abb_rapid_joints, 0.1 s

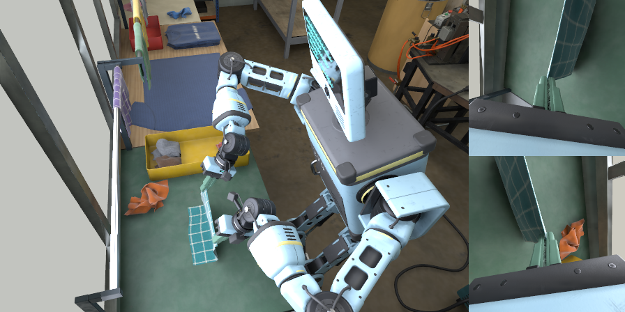R joints 125 32 -111 121 55 -66 7, 507 -85 174, 56 14 -82, 82 1 57, 2. L joints 110 41 -94 124 51 -76 -3, 501 118 173, 56 -13 -82, -83 -1 -56, 2. Torso joints 444. Base. Camera 564 574 1086, -16 -64 -75, -97 22 2
T_ROB_R: MoveAbsJ [124.9,32.1,-110.6,121.1,55.0,-66.1,7.5], vmax, fine, tool0;
T_ROB_R: g_MoveTo 1.8;
T_ROB_L: MoveAbsJ [109.6,40.9,-93.9,124.5,51.5,-76.2,-2.6], vmax, fine, tool0;
T_ROB_L: g_MoveTo 1.7;
Set_torso [444.0];
Set_base [0.0,0.0,0.0];

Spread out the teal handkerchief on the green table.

T_ROB_R: MoveAbsJ [122.8,31.7,-112.5,123.0,53.0,-66.2,10.4], vmax, fine, tool0;
T_ROB_R: g_MoveTo 0.0;
T_ROB_L: MoveAbsJ [106.9,40.8,-95.5,126.5,49.1,-76.8,0.0], vmax, fine, tool0;
T_ROB_L: g_MoveTo 2.2;
Set_torso [446.9];
Set_base [0.2,0.1,0.0];
